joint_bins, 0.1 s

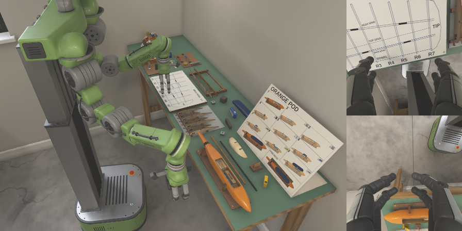R joints 49 7 80 26 119 149 -32, 400 -563 141, 0 0 -100, -21 98 0, 32, tips 18 -25 146, 18 24 147, -18 24 147, -18 -24 147. L joints -1 -40 94 63 70 -160 162, 419 190 103, 0 0 -100, 0 -100 0, 126, tips 18 74 147, 18 -74 147, -18 -74 147, -18 74 147. Torso joints 720. Base. Camera 342 -1133 998, 7 76 -65, 99 -11 -2

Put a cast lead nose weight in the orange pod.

128 128 128 128 128 128 128 67 128 128 128 128 128 128 128 128 128 128 128 128 128 128 128 128 128 128 128 255 128 128 128 128 128 128 128 128 128 128 128 128 128 149 136 129
